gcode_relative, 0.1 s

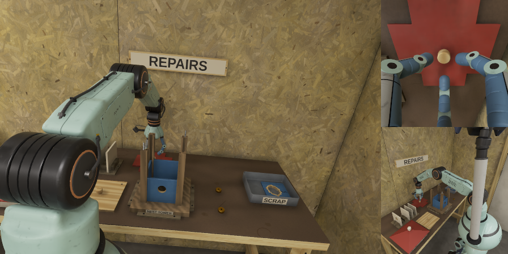R 648 -56 61, 0 0 -100, 87 -50 0, 38, tips 0 -27 146, 23 14 146, -23 14 147. Base. Camera -339 -224 610, 93 -1 -37, 3 -100 9

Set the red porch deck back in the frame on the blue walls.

G91 G1 X-1.3 Y0.3 Z-5.9 A0.0 B0.0 C0.0 S37.8
